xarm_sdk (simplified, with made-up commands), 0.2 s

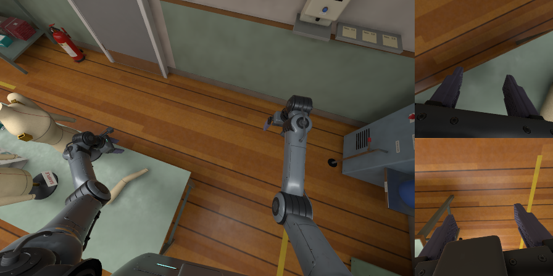R 601 -257 271, 0 0 -100, 0 -100 0, 94. L 410 583 91, 20 -19 -96, -70 -72 0, 64. Base. Camera 217 11 982, 36 7 -93, 19 -98 0
right.set_servo_cartesian([601.1, -256.6, 271.2, -179.9, -0.3, 0.0])
right.set_gripper_position(850)
left.set_servo_cartesian([409.9, 583.3, 91.1, -179.8, -16.3, -44.1])
left.set_gripper_position(581)
base.move(0.0, 0.0, 0.0)

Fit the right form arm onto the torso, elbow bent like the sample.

right.set_servo_cartesian([595.7, -258.8, 268.7, -180.0, 0.0, 0.0])
left.set_servo_cartesian([402.8, 580.7, 87.6, -180.2, -16.1, -44.0])
base.move(-28.1, -25.2, 4.3)
